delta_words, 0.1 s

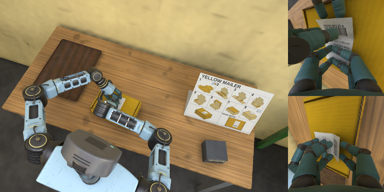R -56 1173 543, 18 88 44, -33 47 -82, 17, tips 19 -15 131, 19 18 130, -19 16 131, -19 -15 131. L -33 1195 614, 54 81 -22, -75 58 30, 0, tips 19 -3 127, 19 -13 133, -19 -11 133, -19 -2 126. Base. Camera 2085, 9 88 47, 99 -10 0

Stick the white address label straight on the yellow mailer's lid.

R left 1 down 1 near 1 tipnear 8 tipleft 3 close 2i500498500m500500500r500500500 L down 9 tipaway 0t500502501i500517494m500514494r500502501 B500500500
